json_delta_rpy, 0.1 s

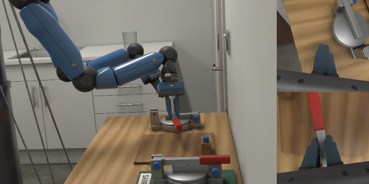R 566 -230 99, -1 -34 -94, -100 1 0, 17. L 571 62 111, 45 -35 -82, -62 -79 0, 0. Base. Camera 324 -1852 584, 7 97 -23, 99 -9 -7

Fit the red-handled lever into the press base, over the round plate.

{"right": {"position": {"x": 2.1, "y": 9.4, "z": 4.9}, "rotation": {"roll": 0.1, "pitch": -0.2, "yaw": 4.1}, "grip": 0.00}}
